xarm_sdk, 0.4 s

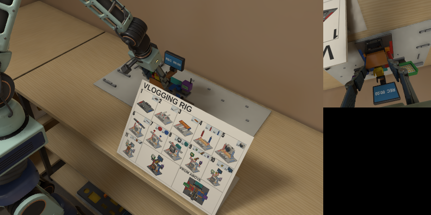R 536 -195 202, 45 0 -90, -1 100 -1, 69. Base. Camera -194 -740 912, 60 42 -69, 61 -79 5
arm.set_servo_cartesian([536.3, -194.6, 202.0, -179.7, 26.4, -179.1])
arm.set_gripper_position(422)
base.move(0.0, 0.0, 0.0)

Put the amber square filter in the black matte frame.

arm.set_servo_cartesian([540.3, -193.5, 192.5, -179.3, 24.0, -179.1])
arm.set_gripper_position(366)
base.move(0.0, -0.1, 0.0)
